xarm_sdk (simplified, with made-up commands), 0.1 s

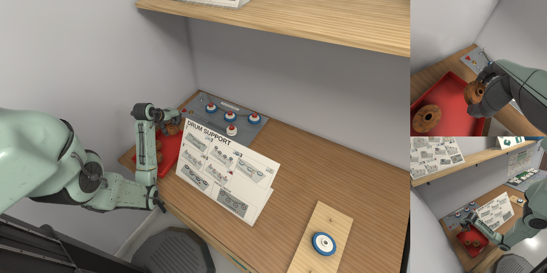R 518 240 114, 1 1 -100, 99 17 2, 66, tips 20 13 149, 31 98 150, 8 99 150, -14 52 67. Base. Camera 123 -403 855, 45 47 -76, 62 -77 -10
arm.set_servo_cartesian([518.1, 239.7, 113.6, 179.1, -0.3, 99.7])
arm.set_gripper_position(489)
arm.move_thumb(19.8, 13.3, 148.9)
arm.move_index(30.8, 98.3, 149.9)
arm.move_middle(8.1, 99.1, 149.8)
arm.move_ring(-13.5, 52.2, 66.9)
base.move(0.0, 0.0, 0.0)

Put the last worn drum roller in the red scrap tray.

arm.set_servo_cartesian([483.7, 229.3, 99.5, 179.8, -0.2, 99.5])
arm.set_gripper_position(379)
arm.move_thumb(20.7, 29.7, 147.7)
arm.move_index(30.0, 90.4, 150.0)
arm.move_middle(8.2, 91.1, 148.6)
arm.move_ring(-13.5, 52.3, 66.8)
